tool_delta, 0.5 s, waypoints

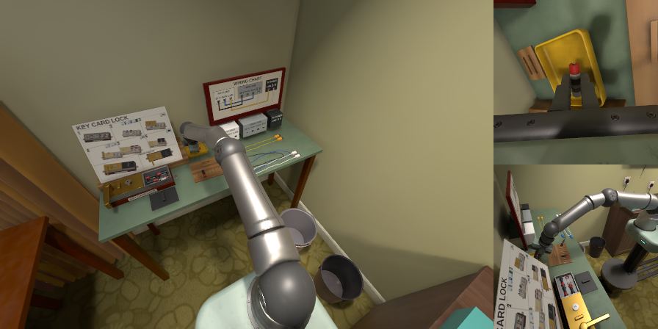R -289 702 811, -10 88 46, 18 47 -87, 12. Camera 1531, 0 72 70, 100 0 0

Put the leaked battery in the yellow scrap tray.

R501505526500501500515
